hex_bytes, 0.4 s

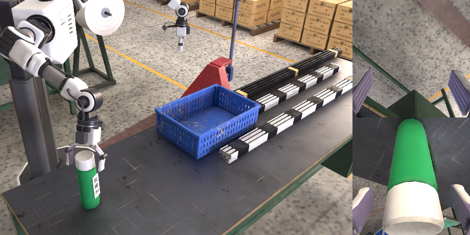R -269 749 889, -8 94 -33, 97 0 -25, 96. L 46 738 1919, 0 100 0, 6 0 100, 96. Camera 1739, 2 53 85, 100 -3 0

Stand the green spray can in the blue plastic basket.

8058048077EC7F680F904800800800800800800000
